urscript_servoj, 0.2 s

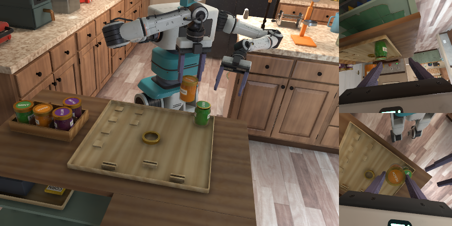R joints 110 51 -83 113 112 -105 84, 380 -214 1115, 0 0 -100, 31 95 0, 70. L joints 74 47 -84 133 39 -42 46, 438 -36 1047, 48 -74 -47, 84 55 0, 95. Torso joints 388. Base. Camera 1176 -938 1636, -66 52 -54, 58 81 8
servoj([1.9207, 0.8897, -1.4412, 1.9783, 1.9465, -1.8411, 1.4705]) # right
rq_move(115) # right
servoj([1.2983, 0.8117, -1.4583, 2.3208, 0.6873, -0.7315, 0.8026]) # left
rq_move(66) # left
set_torso([0.388])
set_base([0.000, 0.000, 0.0000])

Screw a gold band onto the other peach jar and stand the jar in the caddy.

servoj([1.9187, 0.8677, -1.4439, 1.9603, 1.9329, -1.8407, 1.1042]) # right
rq_move(134) # right
servoj([1.2950, 0.8131, -1.4588, 2.3220, 0.6829, -0.7302, 0.8031]) # left
set_torso([0.389])
set_base([0.000, 0.000, -0.0001])
